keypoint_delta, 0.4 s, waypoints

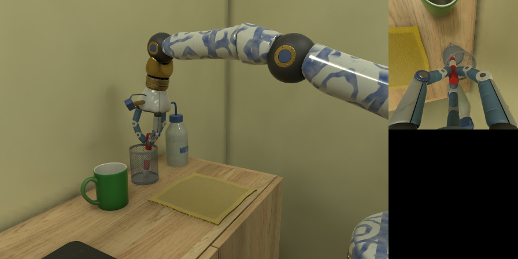R -128 261 861, -19 98 11, -39 -18 90, 11, tips 0 -12 146, 11 7 145, -13 8 146. Camera 389, 0 26 96, 100 1 0

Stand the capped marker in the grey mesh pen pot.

R500511500496498512505502491t500513493i485494492m518489489
